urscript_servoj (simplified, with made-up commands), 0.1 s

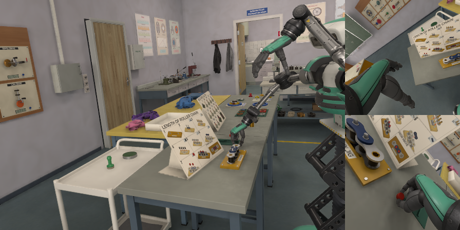R joints 77 65 -105 107 36 -39 62, 491 -249 17, 0 0 -100, 99 15 0, 8, tips 15 30 124, 15 63 125, 6 43 72, -10 40 64, -21 39 57. L joints 96 68 -41 118 87 -110 44, 387 279 487, 0 0 -100, -100 0 0, 96, tips 15 12 123, 21 -106 124, 4 -106 125, -13 -107 122, -28 -104 102. Torso joints 298. Base. Camera 582 1341 584, 18 -96 -22, -98 -17 -9
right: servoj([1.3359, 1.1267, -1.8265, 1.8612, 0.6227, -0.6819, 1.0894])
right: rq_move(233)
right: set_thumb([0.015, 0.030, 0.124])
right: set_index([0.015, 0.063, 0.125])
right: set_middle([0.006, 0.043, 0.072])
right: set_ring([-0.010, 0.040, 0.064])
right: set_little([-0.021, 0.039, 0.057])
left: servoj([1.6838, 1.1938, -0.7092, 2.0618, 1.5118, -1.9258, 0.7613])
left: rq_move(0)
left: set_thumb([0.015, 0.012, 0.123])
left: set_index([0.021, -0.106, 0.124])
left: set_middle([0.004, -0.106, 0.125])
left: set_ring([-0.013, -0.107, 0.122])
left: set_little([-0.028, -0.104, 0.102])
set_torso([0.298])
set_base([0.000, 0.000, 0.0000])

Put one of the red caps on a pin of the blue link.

right: servoj([1.3458, 1.1351, -1.8233, 1.8746, 0.6358, -0.6917, 1.0793])
right: rq_move(255)
right: set_thumb([0.016, 0.041, 0.121])
right: set_index([0.016, 0.054, 0.122])
right: set_middle([0.006, 0.043, 0.069])
right: set_ring([-0.010, 0.040, 0.061])
right: set_little([-0.021, 0.039, 0.056])
